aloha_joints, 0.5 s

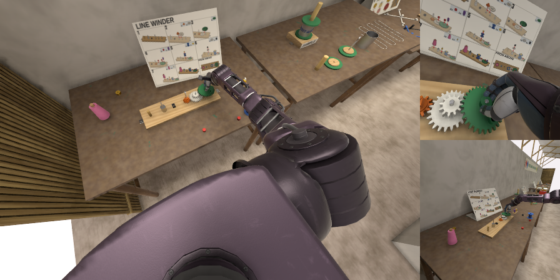R joints 34 33 -28 61 31 -46 45, 616 -305 64, 14 27 -95, 87 -49 -1, 16, tips 13 23 104, 20 52 105, 5 52 105, -8 36 47, -18 35 43. Torso joints 791. Base. Head -30 66. Camera 103 -33 668, 35 -20 -91, -50 -87 0
[0.599, 0.569, -0.487, 1.062, 0.539, -0.807, 0.783, 0.20, 0.013, 0.023, 0.104, 0.020, 0.052, 0.105, 0.005, 0.052, 0.105, -0.008, 0.036, 0.047, -0.018, 0.035, 0.043, 0.791, 0.000, 0.000, 0.000, -0.524, 1.149]

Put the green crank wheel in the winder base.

[0.600, 0.557, -0.489, 1.031, 0.537, -0.783, 0.774, 0.02, 0.015, 0.044, 0.097, 0.018, 0.041, 0.101, 0.004, 0.042, 0.101, -0.008, 0.035, 0.048, -0.018, 0.035, 0.043, 0.791, 0.000, 0.000, 0.000, -0.523, 1.149]
